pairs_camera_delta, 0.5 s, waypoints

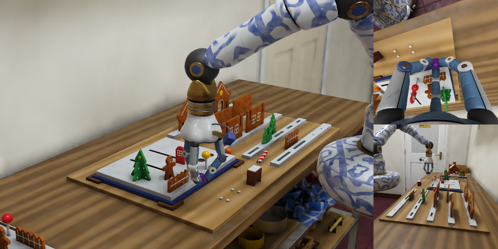R 30 114 1208, -1 94 33, -99 5 -16, 13, tips 0 -16 146, 13 8 146, -11 7 145. Camera 1397, 1 -94 -34

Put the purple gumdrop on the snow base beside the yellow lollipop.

position x=+0 y=-66 z=+93 rotation rx=+0.1 ry=-0.1 rz=-0.4 grip=-13 thumb thumb_x=+0 thumb_y=+8 thumb_z=-3 index index_x=-9 index_y=-6 index_z=-5 middle middle_x=+7 middle_y=-4 middle_z=-4
